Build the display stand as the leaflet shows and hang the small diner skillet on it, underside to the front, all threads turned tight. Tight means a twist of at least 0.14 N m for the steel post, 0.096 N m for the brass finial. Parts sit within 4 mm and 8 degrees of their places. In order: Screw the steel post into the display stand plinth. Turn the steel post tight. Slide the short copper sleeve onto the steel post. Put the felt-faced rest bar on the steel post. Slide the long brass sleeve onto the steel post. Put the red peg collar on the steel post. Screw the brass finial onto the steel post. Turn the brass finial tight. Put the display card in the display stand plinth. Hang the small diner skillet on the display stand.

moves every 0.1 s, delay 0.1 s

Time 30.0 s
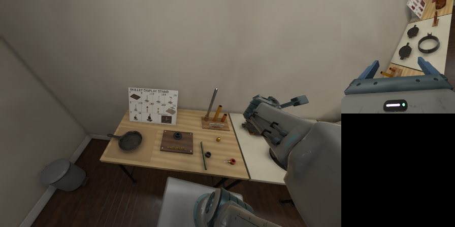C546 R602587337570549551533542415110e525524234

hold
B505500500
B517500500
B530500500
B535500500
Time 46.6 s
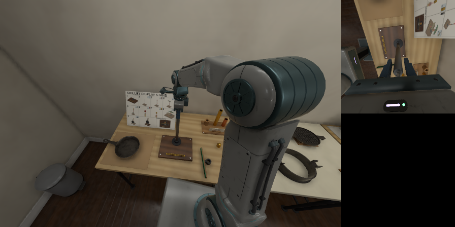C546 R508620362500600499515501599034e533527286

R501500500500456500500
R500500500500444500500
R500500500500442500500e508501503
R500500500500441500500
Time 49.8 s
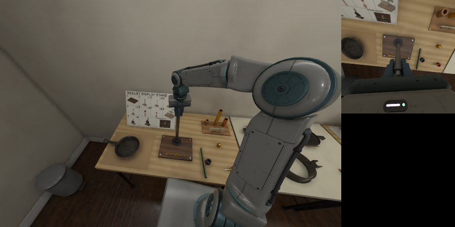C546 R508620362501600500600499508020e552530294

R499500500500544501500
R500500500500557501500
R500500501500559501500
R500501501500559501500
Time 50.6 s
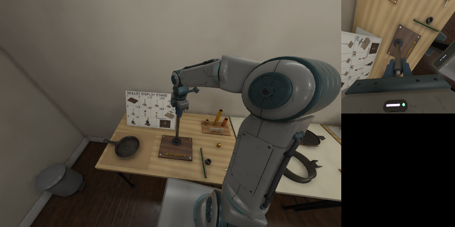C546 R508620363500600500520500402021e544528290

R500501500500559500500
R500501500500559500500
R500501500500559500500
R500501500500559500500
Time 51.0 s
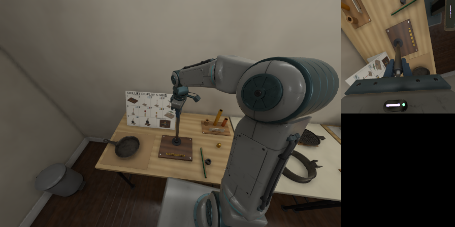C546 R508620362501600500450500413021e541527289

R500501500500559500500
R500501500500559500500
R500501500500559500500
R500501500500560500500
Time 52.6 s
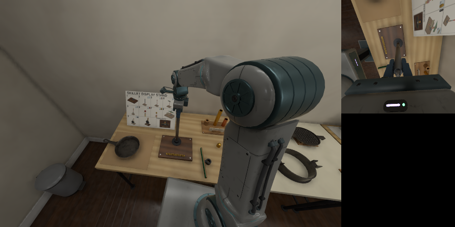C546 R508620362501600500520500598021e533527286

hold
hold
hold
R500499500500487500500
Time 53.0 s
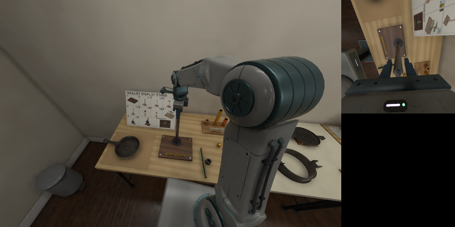C546 R508620362501600500520500598035e533527286

R500500501500465500500
R500500501500448500500
R500500500500441501500
R500500499500441500500
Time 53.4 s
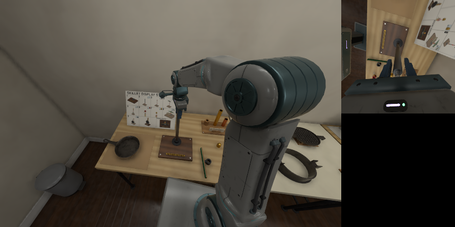C546 R508620363500600500460500592035e534527287

R500500500500441500500
R500500500500441500500
R500500500500441500500
R501500500500441500500
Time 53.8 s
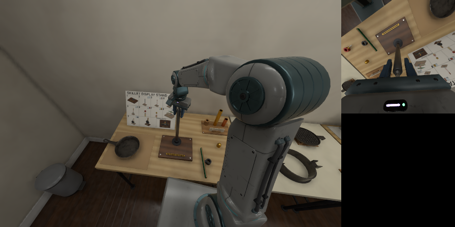C546 R508620362500600500409500542035e536527287

R500499500500440500500e509501503
R500500500500440500500
R500500500500441500500
R500500500500441500500
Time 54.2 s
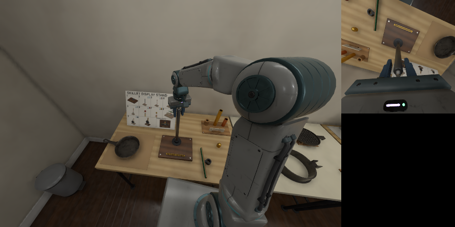C546 R508620362500600500408500461035e539527288

R500500500500441500500
R500500500500441500500
R500500499500441500500
R500499500500441500500
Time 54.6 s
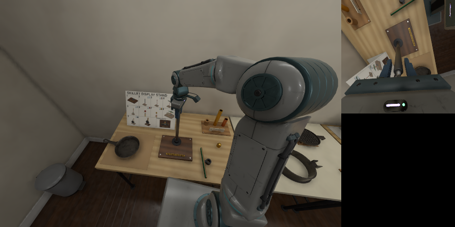C546 R508620363500600500477500403035e542527290

R500500500500441500500
R500500500501441501500
R500500500501441501500
R501499500501441500500
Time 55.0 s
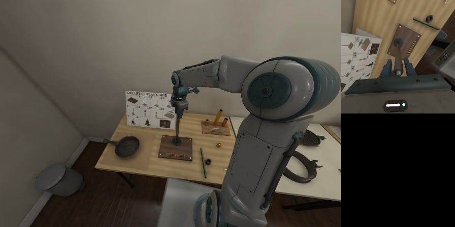C546 R508620363500600500556500417035e546528291

R500499500500441500500
R500500500500441500500
R500500500500441500500
R500500499501453500500
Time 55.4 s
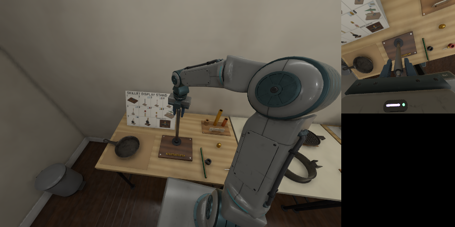C546 R508620363500600499599500485035e550529293

R500500499500475500500
hold
hold
R500500500500500501466
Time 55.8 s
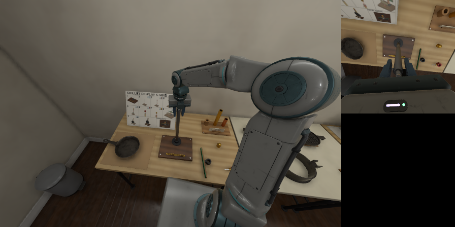C546 R508620362500600499600500508035e552530293

hold
hold
hold
R500500500500513501500
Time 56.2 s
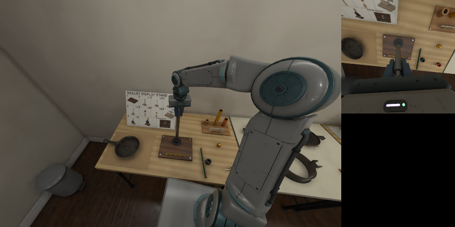C546 R508620362500600499600500508021e552530293

R500500500500535501500
R499500500500552500500
R500500500500558500500
R500500500500559501500
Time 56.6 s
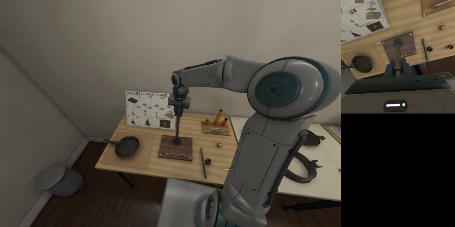C546 R508620362500600500586499449021e548528291

R500500500500559500500
R500500501500559500500
R500500501500559500500
R500500500500560500500
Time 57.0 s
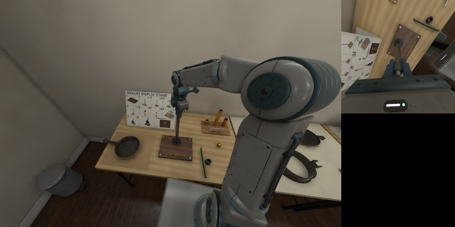C546 R508620362500600500530500405021e544528290

R500500500500560500500
R500500500500559500500
R500500500500559500500
R500501500500559500500
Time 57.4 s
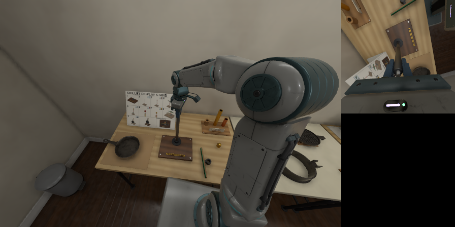C546 R508620362500600500441500419021e540527289

R500501500500559500500
R500501500500559500500
R500501501499559500500
R500501500499559500500
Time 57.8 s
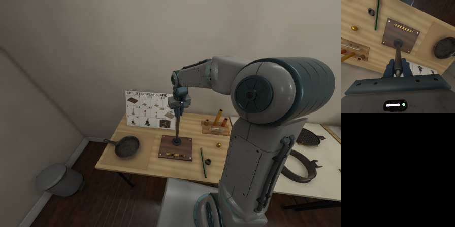C546 R508620363501600500401501489021e538527288

R500501500500560500500
R500501500500560500500
R500501500500559500500
R500501500500559500500
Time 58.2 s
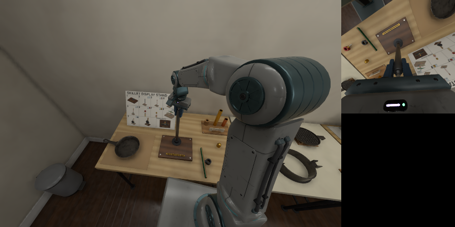C546 R508620362501600500419501558021e536527287

R500501500500559500500
R500501500500559500500
R500501500500559500500
R500501500500547500500
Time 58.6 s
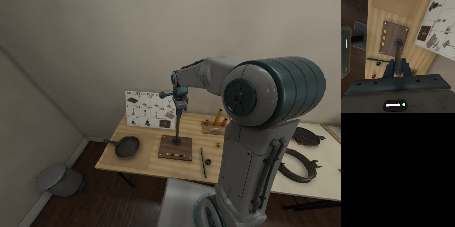C546 R508620362501600500498500600021e533527287

R500501500500525500500e502500501
hold
hold
R500500500500500500500
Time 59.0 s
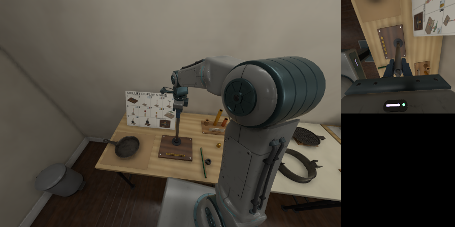C546 R508620362501600500520500598021e533527287

R500500500500500500513
hold
hold
hold
R500500500500496500500
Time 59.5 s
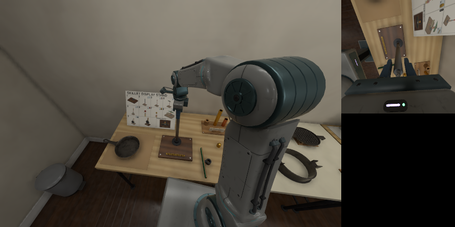C546 R508620362501600500520500598034e533527287

R500500500500477500500
R500500500500456500500
R501500501500443500500
R501500500500441500500
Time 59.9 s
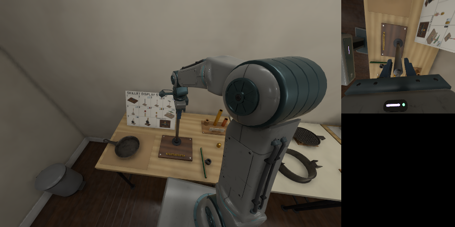C546 R508620362501600500470500595034e535527287

R500500500500440500500
R500500500500440500500
R500500500500441500500
R500500500500441500500
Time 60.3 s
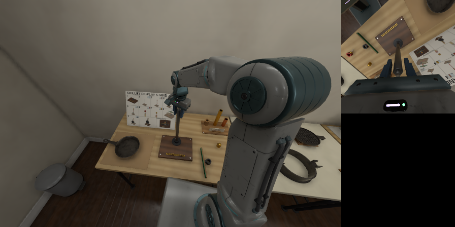C546 R508620362501600500409501542034e537527288

R500500500500441500500
R500500500500441500500
R501500500500441500500
R501500500500440500500
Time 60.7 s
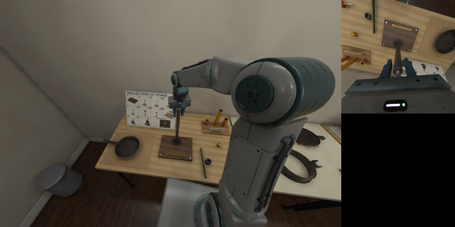C546 R508620362500600500408500461034e539527288

R500500500500440500500
R500500500500441500500
R500500500500441500500
R500499500500441500500
